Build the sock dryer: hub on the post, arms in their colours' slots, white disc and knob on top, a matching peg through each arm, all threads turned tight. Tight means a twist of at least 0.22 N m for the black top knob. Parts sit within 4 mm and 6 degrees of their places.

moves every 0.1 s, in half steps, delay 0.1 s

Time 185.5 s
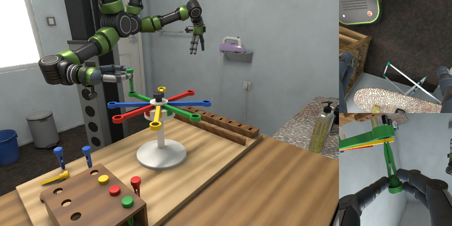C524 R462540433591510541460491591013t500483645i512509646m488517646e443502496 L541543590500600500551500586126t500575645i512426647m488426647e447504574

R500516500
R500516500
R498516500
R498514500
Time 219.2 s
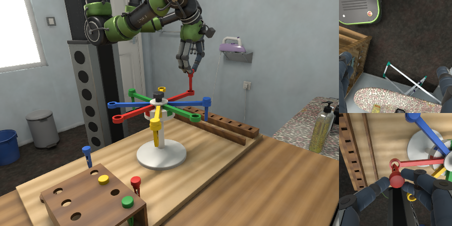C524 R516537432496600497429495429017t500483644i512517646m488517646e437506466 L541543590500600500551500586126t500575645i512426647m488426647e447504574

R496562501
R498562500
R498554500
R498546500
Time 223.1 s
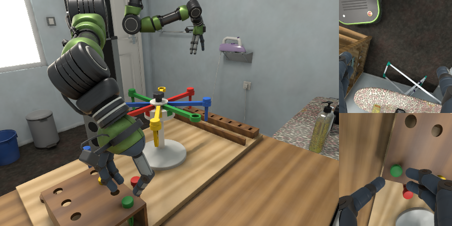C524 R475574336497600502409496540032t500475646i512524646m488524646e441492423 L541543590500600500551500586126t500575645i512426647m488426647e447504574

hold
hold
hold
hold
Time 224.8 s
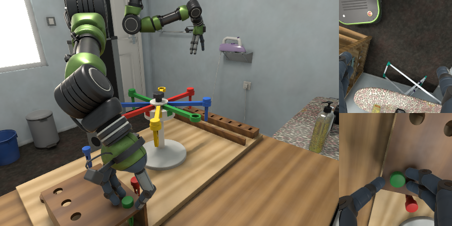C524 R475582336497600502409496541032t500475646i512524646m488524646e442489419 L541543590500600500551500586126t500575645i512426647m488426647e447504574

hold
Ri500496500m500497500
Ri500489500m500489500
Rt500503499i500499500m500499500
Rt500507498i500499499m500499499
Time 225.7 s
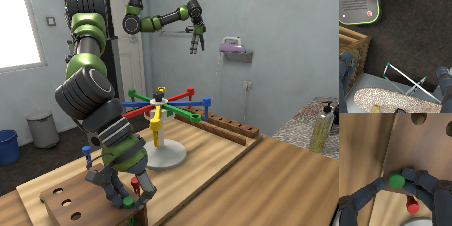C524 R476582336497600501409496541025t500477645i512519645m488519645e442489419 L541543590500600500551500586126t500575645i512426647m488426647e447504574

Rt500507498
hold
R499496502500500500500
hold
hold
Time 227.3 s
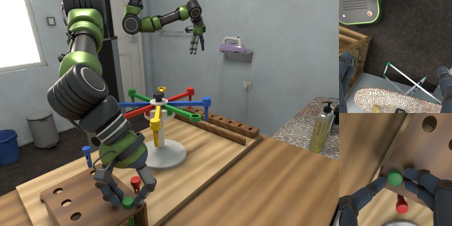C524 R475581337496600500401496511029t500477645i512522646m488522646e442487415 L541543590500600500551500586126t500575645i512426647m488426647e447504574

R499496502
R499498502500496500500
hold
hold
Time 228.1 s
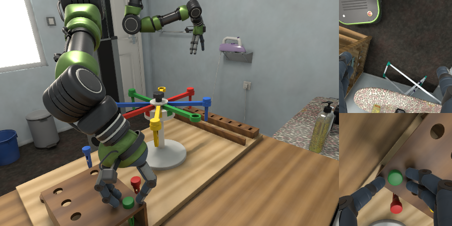C524 R475580336497600500400497500031t500475646i512524646m488524647e442484412 L541543590500600500551500586126t500575645i512426647m488426647e447504574

R500506502
R499506502
hold
R497502505t500499500
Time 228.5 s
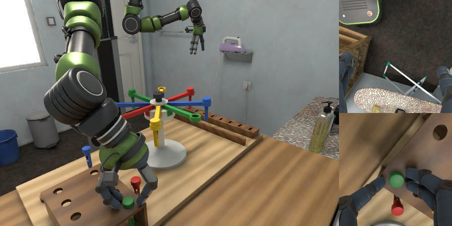C524 R476581336497600500400497500031t500476645i512524646m488524647e443482410 L541543590500600500551500586126t500575645i512426647m488426647e447504574

hold
hold
hold
Rt500507501i500492501m500491500
Rt500502500i500499500m500499499
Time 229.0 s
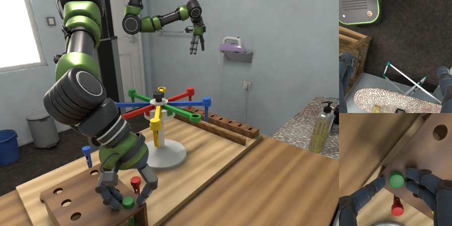C524 R476581336497600500400497500031t500476645i512524646m488524647e443482410 L541543590500600500551500586126t500575645i512426647m488426647e447504574

Rt500505499i500497499m500496499
Rt500509497i500494498m500493498
Rt500510497i500493498m500492498
Rt500507498
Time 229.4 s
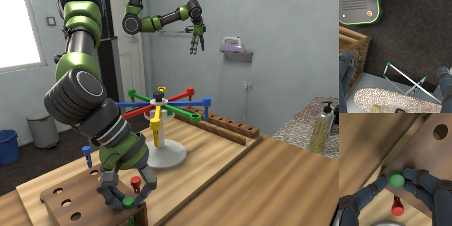C524 R476582336497600500400497500021t500481644i512519646m488518646e443482410 L541543590500600500551500586126t500575645i512426647m488426647e447504574

hold
Ri500496499m500495499
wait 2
R499468502
R499436502
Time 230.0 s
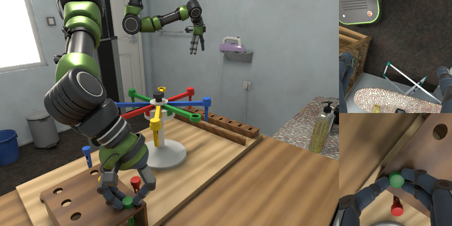C524 R475582336497600500400497500017t500483644i512517646m488516646e443482410 L541543590500600500551500586126t500575645i512426647m488426647e447504574

R499402502496500499500
R500382506489494497500
R509376520476466494500
R519380532466432494500
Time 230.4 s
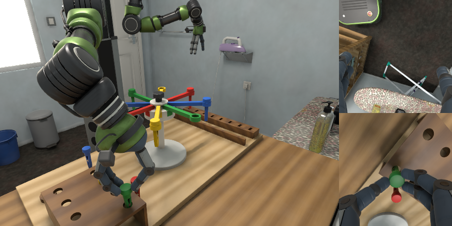C524 R476570336497600498400497500017t500483644i512517646m488517646e441489419 L541543590500600500551500586126t500575645i512426647m488426647e447504574

R528398546456400499500
R536420551452380504500
R539440556447370512500
R541452556443368519500
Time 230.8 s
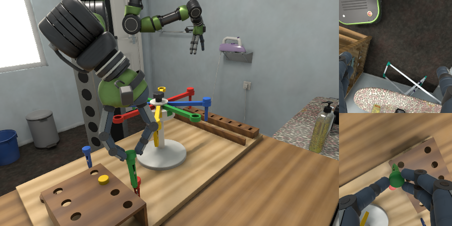C524 R479553341505597476410494457017t500483644i512517646m488517646e439497431 L541543590500600500551500586126t500575645i512426647m488426647e447504574

R542458557441370528500
R542462557439374534500
R544462557441376542500
R544464557442378548500
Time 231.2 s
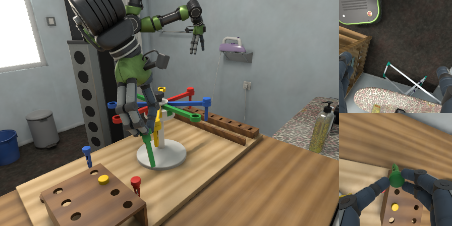C524 R486545349518587454462463415017t500483644i512517646m488517646e440501441 L541543590500600500551500586126t500575645i512426647m488426647e447504574

R544462557446378555500
R544462557450380562500
R545462556455380567500
R545460555461382572500
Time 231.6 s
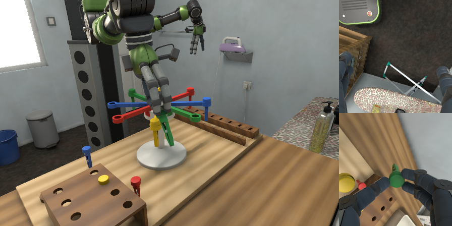C524 R494539358531577444533437430017t500483644i512517646m488517646e441503450 L541543590500600500551500586126t500575645i512426647m488426647e447504574

R544460553469380574500
R544460551476380576500
R543462549491380577500
R541464547504380580500
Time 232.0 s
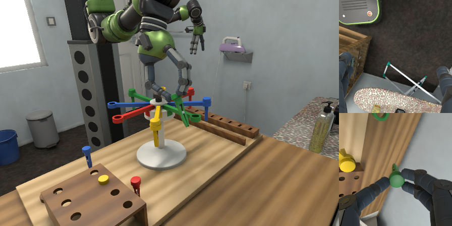C524 R502533366535580451587453485017t500483644i512517646m488517646e444504454 L541543590500600500551500586126t500575645i512426647m488426647e447504574

R540468541522382577500t500505499m500494498
R539474540534384576500
R539484538540384568500
R536496536539388556500
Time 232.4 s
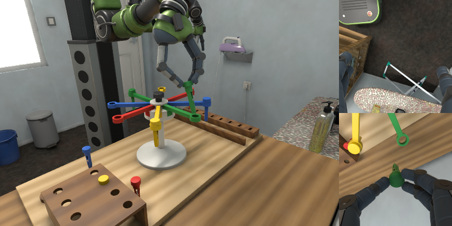C524 R508529374521595478589491544017t500483644i512517646m488516646e452501450 L541543590500600500551500586126t500575645i512426647m488426647e447504574

R529518532528406536500
R519536526515428519500
R509534518506458507500
hold
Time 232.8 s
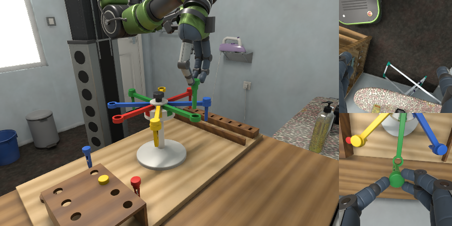C524 R514530379501600501554498584017t500483644i512517646m488516646e458498447 L541543590500600500551500586126t500575645i512426647m488426647e447504574

R499508504
R499502502500498498500
hold
hold
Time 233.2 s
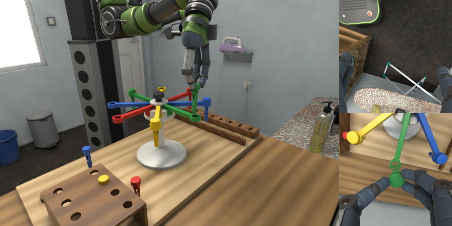C524 R514533381500600502546498589017t500483644i512517646m488516646e457499448 L541543590500600500551500586126t500575645i512426647m488426647e447504574

R500516498
R500536498
R500552498502500500500
R500560500
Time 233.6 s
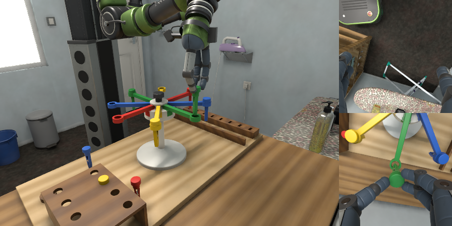C524 R514536380501600502546498589017t500483644i512517646m488516646e457499448 L541543590500600500551500586126t500575645i512426647m488426647e447504574

R498562500
R499562502
R497554503
R497542503
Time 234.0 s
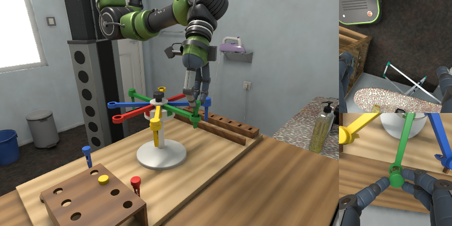C524 R514546380501600503546497589017t500483644i512517646m488516646e456500449 L541543590500600500551500586126t500575645i512426647m488426647e447504574

R498526500
hold
hold
R498500500
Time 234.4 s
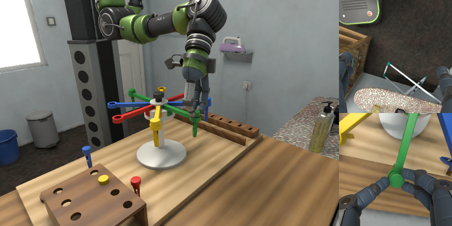C524 R514551380501600503546497589017t500483644i512517646m488516646e455500449 L541543590500600500551500586126t500575645i512426647m488426647e447504574

hold
hold
hold
R499496502m500495499
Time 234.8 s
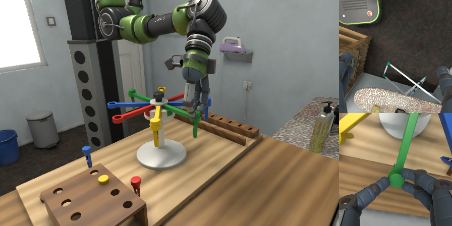C524 R514552380501600503546497589017t500483644i512517646m488516646e455500449 L541543590500600500551500586126t500575645i512426647m488426647e447504574

Rt500502500i500499500m500498500
R499494502t500499500i500501500m500501500
Rt500498500i500502500m500502500
R498494500t500497500i500504500m500503500
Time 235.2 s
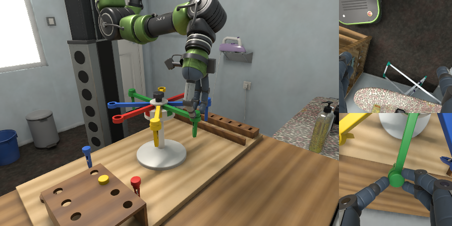C524 R514551380501600503546497589019t500482645i512518646m488517646e455500450 L541543590500600500551500586126t500575645i512426647m488426647e447504574

R498494500t500496500i500505500m500504500
R498490500t500495500i500505500m500506500
R498484500t500495500
R498466500i500502501
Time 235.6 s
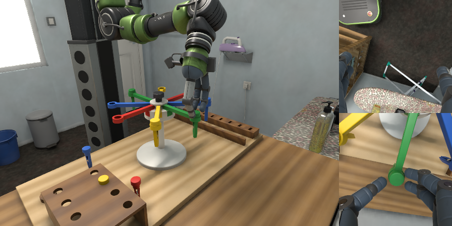C524 R514550380501600503546497589029t500477645i512523646m488522646e455500449 L541543590500600500551500586126t500575645i512426647m488426647e447504574

R498448500t500498501i500502501m500502500
R499434502
R499432502
R499448502
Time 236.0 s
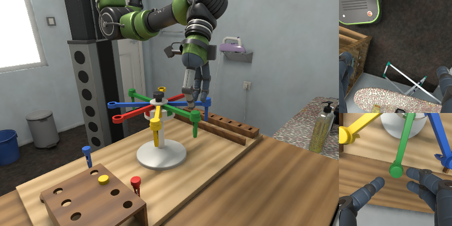C524 R514542380501600503546497589034t500474646i512525647m488525647e456500449 L541543590500600500551500586126t500575645i512426647m488426647e447504574

hold
hold
hold
hold
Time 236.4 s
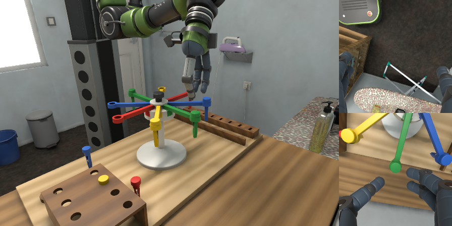C524 R514538380501600503546497589034t500474646i512525647m488525647e457499448 L541543590500600500551500586126t500575645i512426647m488426647e447504574

B500499500
B497492495
B493479485
B488464475
B484453468
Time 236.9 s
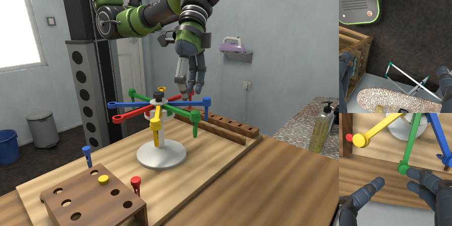C524 R508537375500600502548498588034t500474646i512525647m488525647e453499445 L540544584500600499553501585126t500575645i512426647m488426647e445504571

B481447464
B481448463
B484454467
B488465475
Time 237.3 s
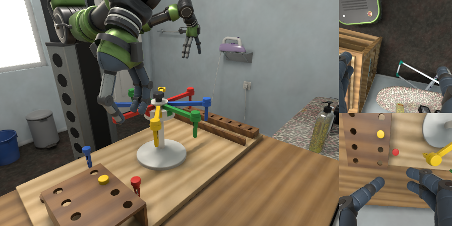C524 R474538348502600503557496582034t500474646i512525647m488525647e429499426 L528542553500600500562499579126t500575645i512426647m488426647e434504553

B493479485
hold
hold
hold
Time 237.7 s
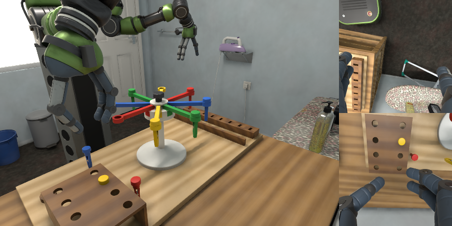C524 R462537341502600503560497580034t500474646i512525647m488525647e417499418 L524543544500600500564500577126t500575645i512426647m488426647e430504544

hold
hold
hold
hold
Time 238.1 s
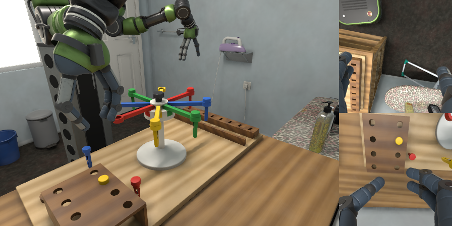C524 R464537342501600503560497580034t500474646i512525647m488525647e418499419 L525543545500600500564500577126t500575645i512426647m488426647e430504545

hold
hold
hold
hold
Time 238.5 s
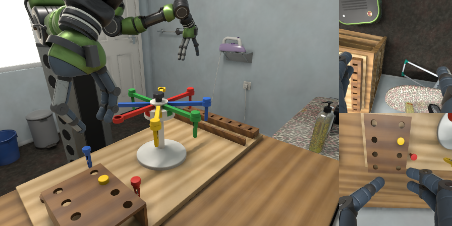C524 R463538341501600503560497580034t500474646i512525647m488525647e418499418 L524543544500600500564500577126t500575645i512426647m488426647e429504544

hold
hold
R490530511t500501500i500499500m500499500
R486564524
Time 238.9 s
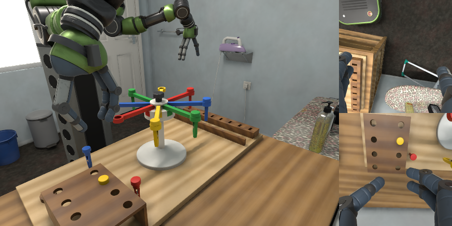C524 R463538341501600503560497580034t500474646i512525647m488525647e418499418 L525543544500600500564500577126t500575645i512426647m488426647e429504544

R479604538
R475628548
R472642553500500498500
R472644553
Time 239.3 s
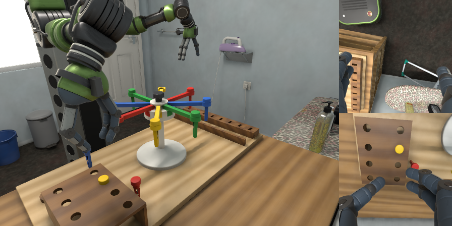C524 R460554347501600503560497580032t500475646i512524647m488524646e414502424 L525543544500600500564500577126t500575645i512426647m488426647e429504544

R476626541501500498500
R483602529
R489564515
R496532507
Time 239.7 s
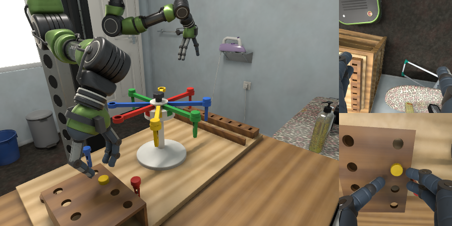C524 R456574353502600504560496580032t500475646i512524647m488524646e409504429 L524543544500600500564500577126t500575645i512426647m488426647e429504544

hold
hold
hold
R500512500
R500526500498498500500
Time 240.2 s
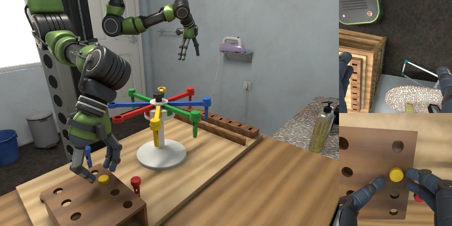C524 R456577354502600504560496580032t500475646i512524647m488524646e409504429 L525543544500600500564500577126t500575645i512426647m488426647e429504544

R500530500
R500524502
hold
hold
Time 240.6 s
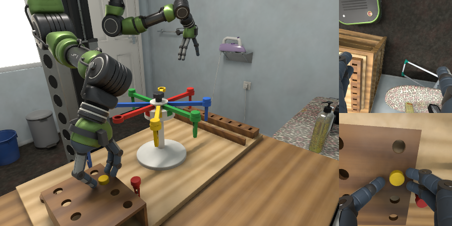C524 R457581353502600503559497580032t500475646i512524647m488524646e410503429 L525543544500600500564500577126t500575645i512426647m488426647e429504544

hold
hold
Rt500509500i500491500m500492500
Rt500502500i500499500m500499500
Rt500505498i500496499m500496499
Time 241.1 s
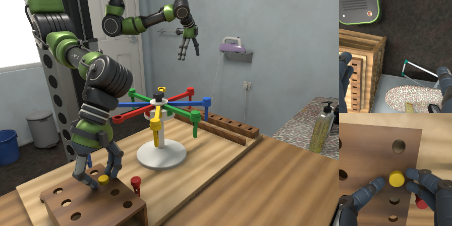C524 R457581353502600503559497581029t500477646i512522647m488523647e410503428 L525543544500600500564500577126t500575645i512426647m488426647e429504544

Rt500509497i500494498m500494498
Rt500510497i500492498m500492498
R498500500m500494499
hold
